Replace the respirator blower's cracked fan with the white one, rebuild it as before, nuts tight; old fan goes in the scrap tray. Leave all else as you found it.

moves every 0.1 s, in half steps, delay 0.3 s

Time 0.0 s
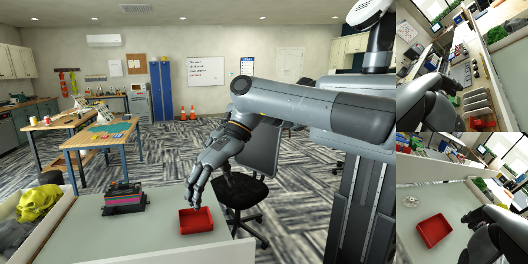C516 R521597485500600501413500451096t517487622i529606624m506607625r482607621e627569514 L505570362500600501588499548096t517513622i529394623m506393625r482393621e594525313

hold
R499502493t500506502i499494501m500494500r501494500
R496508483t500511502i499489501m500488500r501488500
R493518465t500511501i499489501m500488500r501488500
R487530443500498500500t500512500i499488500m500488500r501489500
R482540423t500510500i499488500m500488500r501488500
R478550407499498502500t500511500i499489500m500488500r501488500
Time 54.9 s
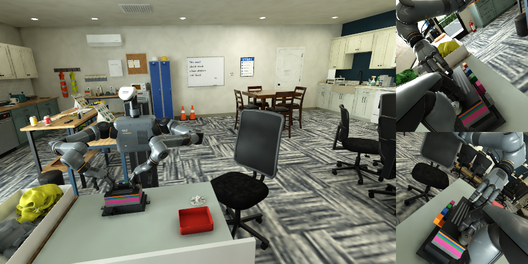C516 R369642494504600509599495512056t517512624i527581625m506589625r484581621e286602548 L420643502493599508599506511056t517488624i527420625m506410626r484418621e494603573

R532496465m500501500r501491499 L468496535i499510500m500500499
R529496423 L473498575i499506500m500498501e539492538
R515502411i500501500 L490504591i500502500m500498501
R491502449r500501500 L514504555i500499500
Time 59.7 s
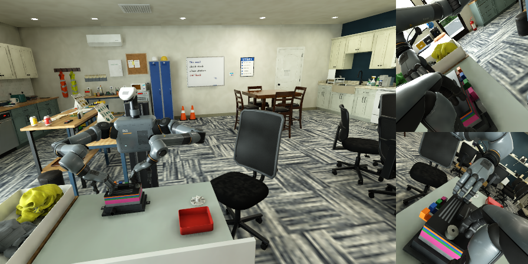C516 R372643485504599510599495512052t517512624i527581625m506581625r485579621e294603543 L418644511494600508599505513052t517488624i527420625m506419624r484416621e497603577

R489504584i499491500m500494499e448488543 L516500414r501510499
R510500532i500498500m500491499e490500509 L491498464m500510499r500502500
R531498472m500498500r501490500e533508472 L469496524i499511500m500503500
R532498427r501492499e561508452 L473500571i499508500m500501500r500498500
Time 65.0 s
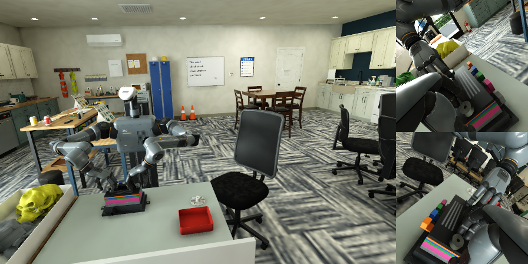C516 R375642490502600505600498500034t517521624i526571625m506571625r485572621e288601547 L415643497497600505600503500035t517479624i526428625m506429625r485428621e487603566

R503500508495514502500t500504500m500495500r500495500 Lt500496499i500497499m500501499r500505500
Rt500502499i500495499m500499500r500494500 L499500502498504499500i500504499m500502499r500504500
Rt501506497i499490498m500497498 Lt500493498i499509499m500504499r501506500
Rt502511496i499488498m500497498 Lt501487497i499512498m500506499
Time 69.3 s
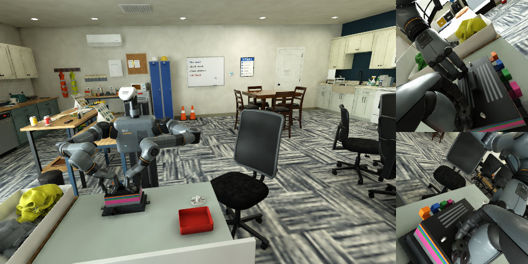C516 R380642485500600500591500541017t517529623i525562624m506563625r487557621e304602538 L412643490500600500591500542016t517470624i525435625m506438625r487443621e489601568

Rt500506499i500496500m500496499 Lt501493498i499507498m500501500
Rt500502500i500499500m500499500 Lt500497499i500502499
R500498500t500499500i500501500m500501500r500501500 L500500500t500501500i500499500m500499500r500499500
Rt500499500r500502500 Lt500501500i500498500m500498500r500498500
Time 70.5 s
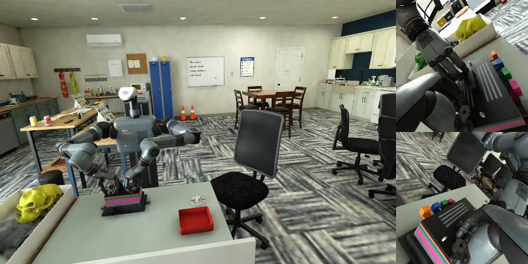C516 R380642485500600500591500541030t517522623i525568624m506570625r486564621e304602538 L412644490500600500591500542030t517476624i526429625m506431625r486435621e489601568

Ri501508501
hold
Ri501507500
R504498502i501507500
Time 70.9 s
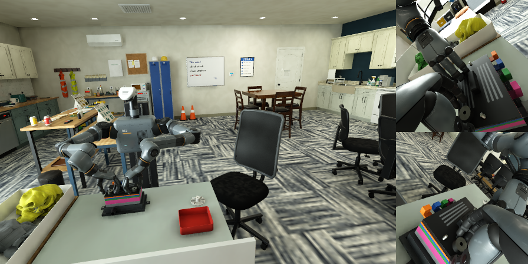C516 R380643485500600500591500541036t517520623i526571625m506573625r485574621e303602538 L412644490500600500591500542037t517480624i526426624m506426625r485426621e489601568

R504494502i501507500 L502496501
R506480502 L502482501
R502468505i501507500 L506466502
R480468507i500502500 L521466513
R457472510i500496500 L537472522
R450482512 L542482524
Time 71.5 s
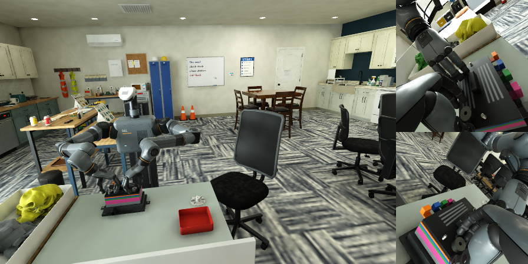C516 R380640485500600500591500541039t517520623i526577625m506573625r485574621e304601538 L412641490500600500591500542037t517480624i526426624m506426625r485426621e489599568

R459490509i500496500 L537490522
R477496503i500498500 L523496512
hold
hold
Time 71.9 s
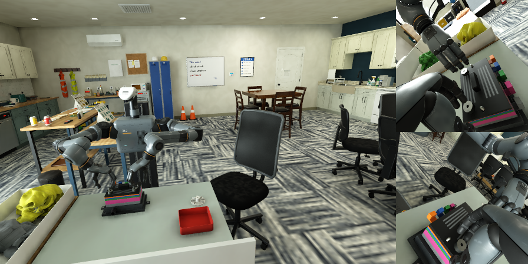C516 R373635487500600500591500541038t517520623i526576625m506573625r485574621e298599540 L419636494500600500591500542037t517480624i526426624m506426625r485426621e494598573

hold
R499500502
hold
hold
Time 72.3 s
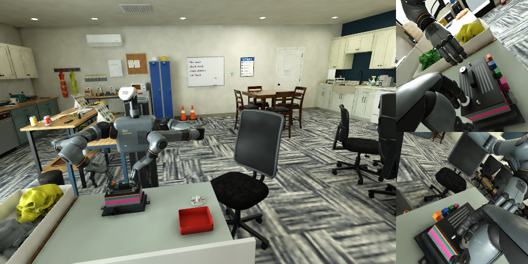C516 R370634487500600500591500541037t517520623i526574624m506573625r485574621e296599542 L421636495500600500591500542038t517480624i526426624m506426625r485426621e496597575

L499498502
hold
hold
hold
R498500499503510499500t500496500i500503500m500504499r500504500 L496498500499488502500t500501500i500499500m500499500r500499500
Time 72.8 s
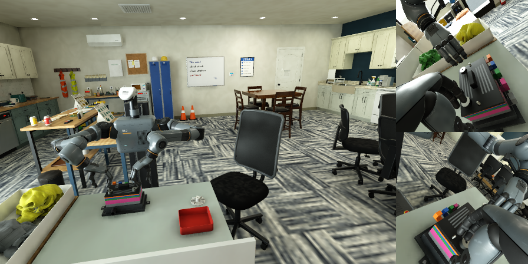C516 R370634487500600500591500541037t517520623i526574624m506573625r485574621e296599542 L421635496500600500591500542038t517480624i526426624m506426625r485426621e496597575

R496500500508522497500e484492508 L489496500499476502500
R493500501511538494500i500503500m500503500 L482496501500466500500
R488498502514552493500 L478494502500458500500
R486500503516558492500 L475492503500456500500
R487502501519558491500 L478492502500454500500
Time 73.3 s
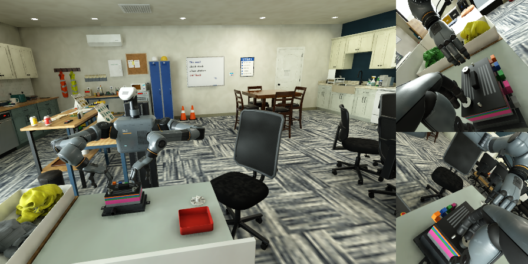C516 R370635487501600503594498534042t517517623i526576625m506576624r485577621e294599543 L420635495500600500587500550039t517481624i526425624m506426625r485426621e496597576

R488502502519558491500 L478494502500454500500
R488502502516558492500 L478494502499454502500e490494487
R488502504516558492500 L478492502499454502500e488490482
R488502504516558492500 L478494502500454500500e479496476
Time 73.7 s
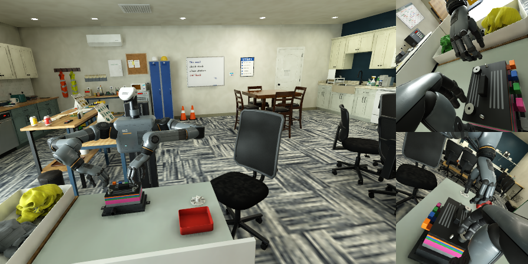C516 R367635488512598514599490486044t516516623i526577625m506577625r485578621e282598551 L415633496500600501562499578039t517481624i526425624m506425625r485425621e496595575

R488502504518558492500 L473496502500456500500
R486500503519558491500 L470498500500458500500
R488502504517558490500 L459506500500460500500
R488502504516558492500 L448510500500464500500
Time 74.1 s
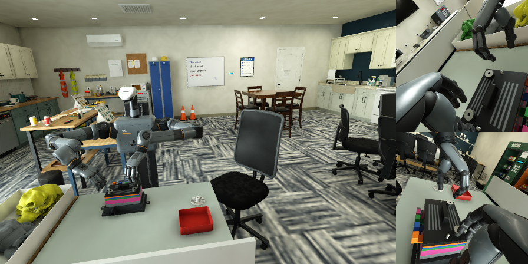C516 R365635488524595518585488449044t516516623i526577625m506577625r485578621e275595558 L410632496500600500536500593039t517481624i526425624m506425625r485425621e493594572

R488502504518560492500 L445516503500468500500
R488502504518560492500 L449518503500472500500
R488500504516558492500 L467524502500484500500
R490498502516556492500 L487524499
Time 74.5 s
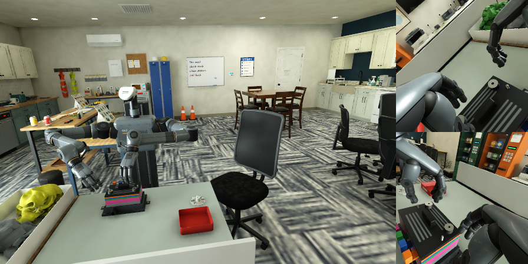C516 R362635489538591517554492416044t517516623i526577625m506577625r485578621e269590567 L402633496500600500506500600039t517481624i526425624m506425625r485425621e484596563

R492500503514546493500 L500516500
R495500502509530495500 L502504501
R497500501503516497500
hold
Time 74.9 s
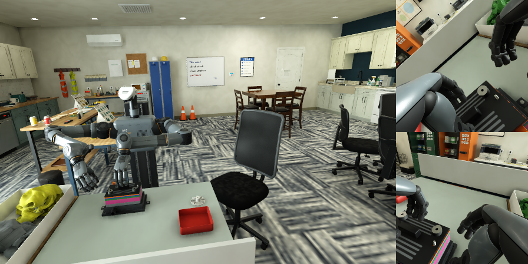C516 R360635490549586509513503401044t517516623i526577625m506577625r485578621e267588572 L394638496500600500493500600039t517481624i526425624m506425625r485425621e476598558

hold
hold
Re503492499 L502512501500498500500
L503522499500496500500e500502500
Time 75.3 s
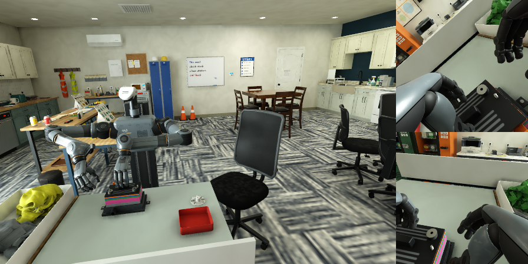C516 R359635490553585505499506400044t517516623i526577625m506577625r485578621e266588573 L394638496500600500493500600039t517481624i526425624m506425625r485425621e476599558

L503526499
L503520499
R500500500 L500514500
hold
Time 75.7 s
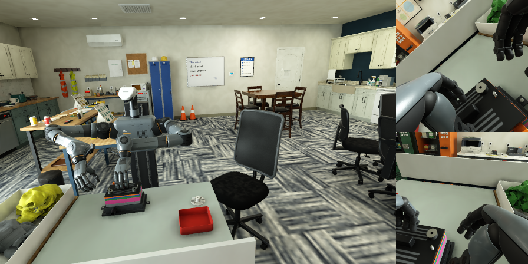C516 R359635490553585505499506400044t517516623i526577625m506577625r485578621e266587573 L394641496500600501492499600039t517481624i526425624m506425625r485425621e476599558

hold
hold
Lt500494500i500504500m500506500r500505500
hold
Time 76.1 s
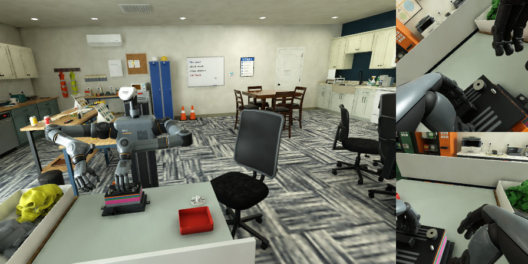C516 R359635490553585505499506400044t517516623i526577625m506577625r485578621e266587573 L395644496500600500491500600039t517481624i526425624m506425625r485425621e476600558

Li500504500m500506500r500505500
Lt500495500i500504500m500506500r500506500
Lt500496500i500504500m500506500r500505500
Lt500496500i500504500m500506500r500506500
Lt500496500i500504501m500506500r501506500
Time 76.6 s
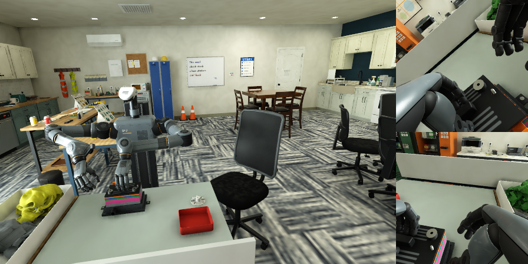C516 R359635490553585505499506400044t517516623i526577625m506577625r485578621e266587573 L395644496500600500491500600028t517475624i526429624m506432625r485430621e476600558

Lt500495500i500504501m500506500r501506500
Lt500495500i500505500m500506500r501506500
Lt500497500i499507500m500500499r501506500
Lt500500499i499507500r501506500
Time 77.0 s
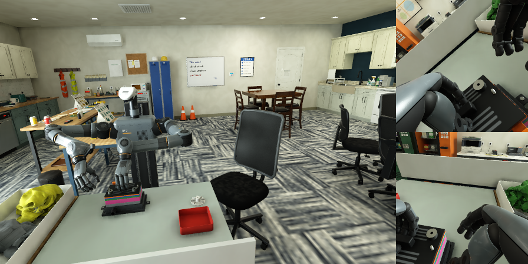C516 R359635490553585505499506400044t517516623i526577625m506577625r485578621e266587573 L395644496500600500491500600018t517471624i525434625m506439625r486438621e476600558

Li499506500r500501499
Lt500493498i500503498m500503499r500503499
Lt501484496i500506497m500505499r500503499
Lt502478494i499509496m500507498r500503499
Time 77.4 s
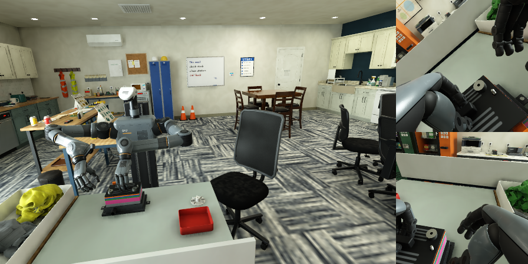C516 R359635490553585505499506400044t517516623i526577625m506577625r485578621e266587573 L395644496500600500491500600014t517471624i525440626m506440624r487443622e476600558

Lt503477493i499511496r500504498
L500498500t502479493r500505498
L500494500
L499490502m500507497r500504498
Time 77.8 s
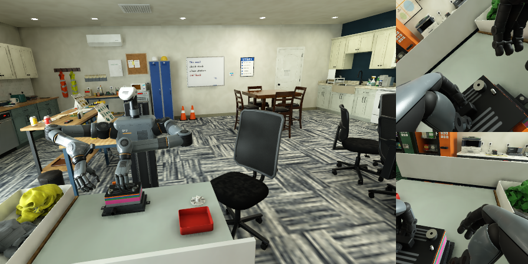C516 R359635490553585505499506400044t517516623i526577625m506577625r485578621e266587573 L395644496500600500492500600011t517468624i525441625m506441624r487442622e476600558

L499488502
hold
L502496501
L502496501
